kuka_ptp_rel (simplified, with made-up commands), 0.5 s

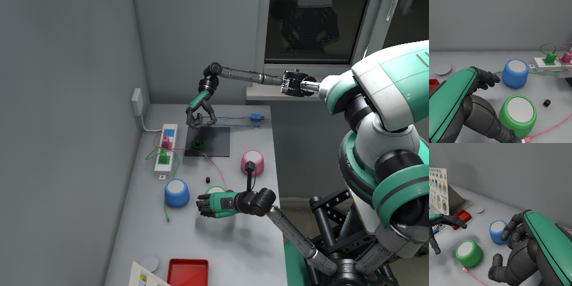R joints 43 56 -19 84 110 -74 5, 529 -262 1050, -25 74 -63, 94 33 2, 14, tips 17 25 107, 18 65 108, 6 43 74, -10 40 66, -22 39 59. L joints 27 13 -29 115 25 -73 56, 505 -29 963, 3 -65 -76, -100 -5 0, 96, tips 15 13 123, 21 -106 124, 4 -106 125, -12 -107 121, -28 -104 102. Torso joints 271. Base. Camera 574 716 1962, -6 -70 -71, -100 9 -1

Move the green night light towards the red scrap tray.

R: PTP_REL {A1 2.47, A2 -1.88, A3 -0.96, A4 -4.23, A5 0.03, A6 -3.73, A7 -4.93}
R: GRIP(10.4)
R: SET_thumb({thumb_x 0.2, thumb_y 1.4, thumb_z 0.0})
R: SET_index({index_x -0.3, index_y -0.3, index_z -0.3})
R: SET_ring({ring_x -0.9, ring_y 0.0, ring_z -0.2})
L: PTP_REL {A1 0.04, A2 -0.03, A3 0.00, A4 -0.08, A5 0.01, A6 0.02, A7 -0.02}
